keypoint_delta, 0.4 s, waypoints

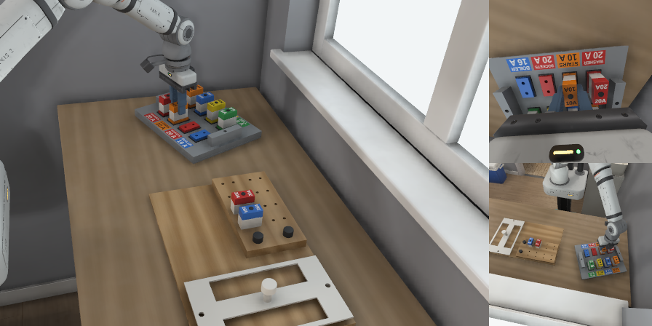R -130 713 1271, 2 100 1, -64 0 77, 23. Camera 776, 4 57 82, 100 -7 0

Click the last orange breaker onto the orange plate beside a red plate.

R500497500506501491491501509
